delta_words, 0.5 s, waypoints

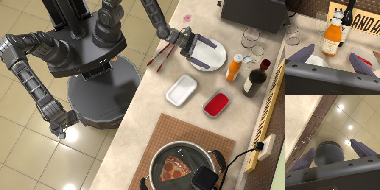R -431 1334 396, 0 100 0, -91 0 -42, 110. L 218 1348 751, 85 40 -33, -37 0 -93, 110. Camera 1491, -8 92 38, 100 8 0

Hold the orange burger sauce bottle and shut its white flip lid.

R right 0 L right 42 down 22 near 18 tipnear 2 tipright 3
